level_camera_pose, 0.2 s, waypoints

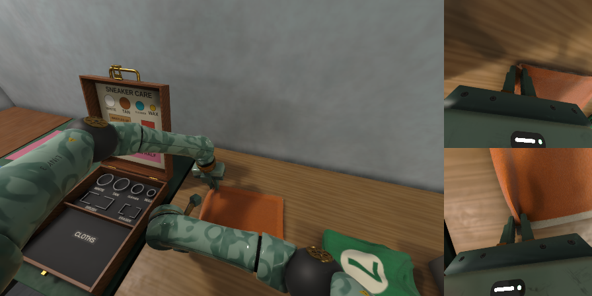R -78 573 250, 20 93 31, 96 -13 -24, 13. L -30 575 446, 17 98 3, 96 -16 -24, 12. Base. Head 17 40. Camera 591, 0 64 76, 100 0 0
R481643313520593531596487476013 L492644362517598503596484476012 B500500500 E500500

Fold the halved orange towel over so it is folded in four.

R482644312520593530596487476005 L493644361520598502595481476004 B501500500 E500502
